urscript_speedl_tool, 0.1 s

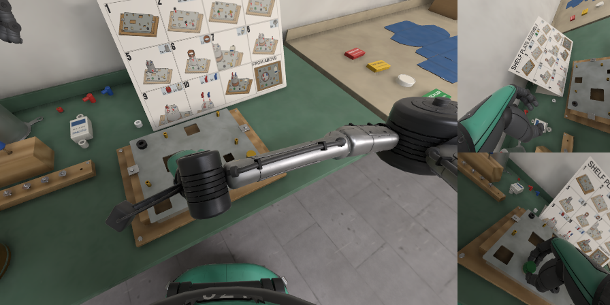R -88 399 184, 0 100 -1, -47 1 88, 18, tips 14 30 124, 24 64 126, 6 62 125, -10 43 56, -22 41 51. L -338 133 286, -2 100 -2, -31 -3 -95, 35, tips 15 -22 125, 24 -72 126, 7 -72 126, -10 -41 66, -21 -39 60. Base. Head -2 47. Camera 471, 0 82 57, 100 0 0

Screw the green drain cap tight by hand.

speedl(in_tool([0.000, 0.000, 0.000, -0.01, -0.01, 0.41]), a=5) # right
rq_move(243) # right
set_thumb([-0.016, -0.091, 0.025]) # right
set_index([0.010, 0.059, 0.015]) # right
set_middle([0.000, 0.040, 0.015]) # right
set_ring([0.000, 0.000, 0.000]) # right
set_little([0.000, 0.000, 0.000]) # right
speedl(in_tool([0.000, 0.000, 0.000, 0.00, 0.00, 0.00]), a=5) # left
rq_move(162) # left
set_thumb([0.000, 0.000, 0.000]) # left
set_index([0.000, 0.000, 0.000]) # left
set_middle([0.000, 0.000, 0.000]) # left
set_ring([0.000, 0.000, 0.000]) # left
set_little([0.000, 0.000, 0.000]) # left
set_base([0.000, 0.000, 0.00])
set_head([0.00, 0.00])
